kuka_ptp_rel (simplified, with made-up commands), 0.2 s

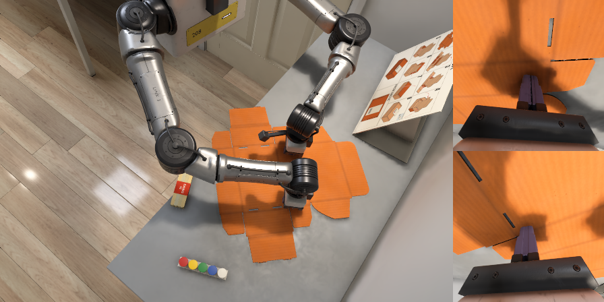R joints 77 26 -83 72 78 -87 4, 634 -159 875, 0 0 -100, -66 75 0, 0. L joints 82 10 -94 85 82 -84 118, 519 -37 875, 0 0 -100, -67 75 0, 0. Torso joints 287. Base. Camera 758 -596 1893, -32 35 -88, 66 75 6

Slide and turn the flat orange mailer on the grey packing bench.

R: PTP_REL {A1 -0.66, A2 1.74, A3 0.81, A4 2.14, A5 -0.46, A6 -0.31, A7 8.39}
L: PTP_REL {A1 0.14, A2 -0.54, A3 0.14, A4 -3.35, A5 0.55, A6 0.06, A7 -10.97}
L: GRIP(5.0)
